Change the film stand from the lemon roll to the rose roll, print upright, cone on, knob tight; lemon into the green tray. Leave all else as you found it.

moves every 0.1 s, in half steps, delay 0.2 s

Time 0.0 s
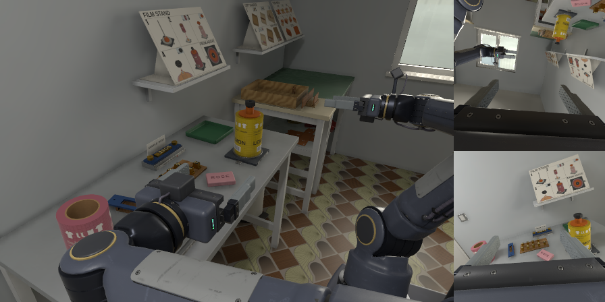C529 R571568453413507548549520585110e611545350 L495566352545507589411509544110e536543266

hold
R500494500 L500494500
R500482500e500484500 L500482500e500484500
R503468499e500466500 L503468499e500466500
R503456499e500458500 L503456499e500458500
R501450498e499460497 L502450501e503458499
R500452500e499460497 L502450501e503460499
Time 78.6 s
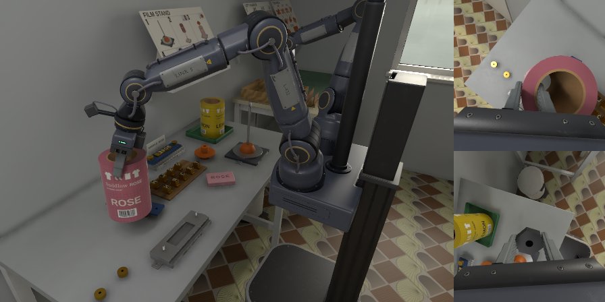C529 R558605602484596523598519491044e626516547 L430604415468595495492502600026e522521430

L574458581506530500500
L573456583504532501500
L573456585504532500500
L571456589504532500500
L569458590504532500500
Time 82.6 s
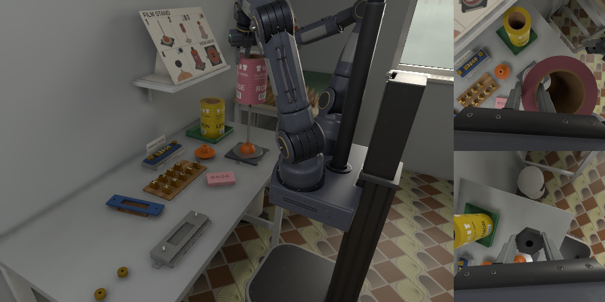C529 R559606602484596522598519491044e626517547 L513567554494595531597498526026e528518458

L504588495
L502590494
L504592495
L504588495
L504584495
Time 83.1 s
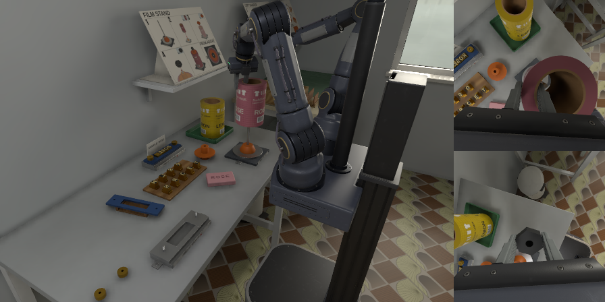C529 R558606602484596522598519491044e626517547 L513594554494595531597498526026e526519460

L504574495
L503558497
L503540497
L503528497
L504524495
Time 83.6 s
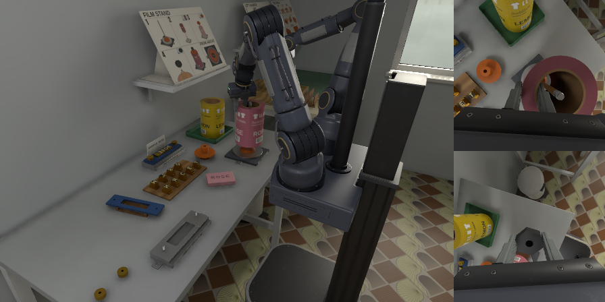C529 R558606602484596522598519491044e626517547 L513617554494595530597498526026e523522468

L502522494
L501522496
L503516497
hold
hold
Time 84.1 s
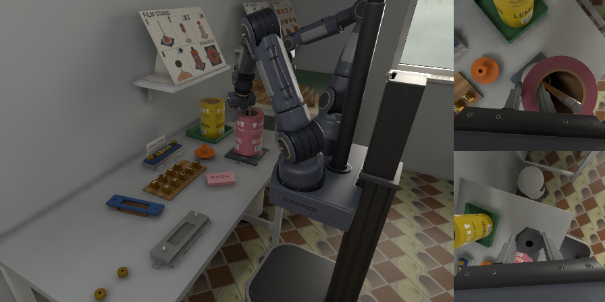C529 R558606602484596522598519491043e626517547 L513626554494595530597498526026e522524473

hold
L501492496501500496500
hold
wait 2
L503498499500500500514
L504500500
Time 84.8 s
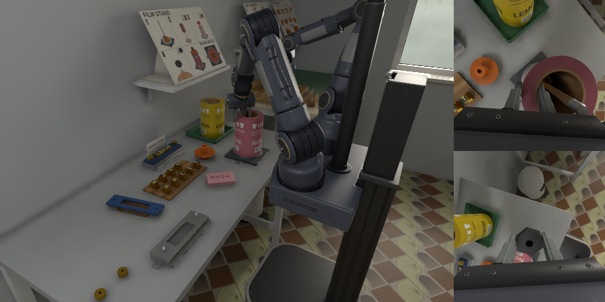C529 R559606602484596522598519491043e626517547 L513627554494595530597498526026e521524473

L507504498499500497500
L508506497
hold
L501502496501500498500
hold
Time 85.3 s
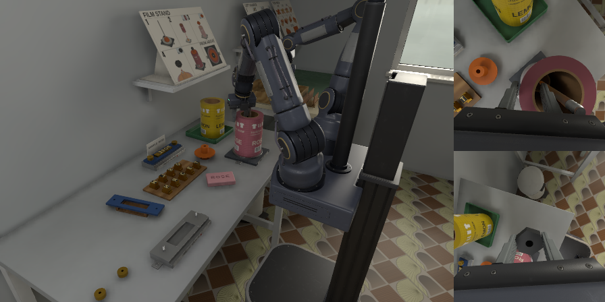C529 R559606602484596522598519491043e626517548 L513627554494595530597498526040e522524474

hold
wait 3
L500500496
L500500494
hold
hold
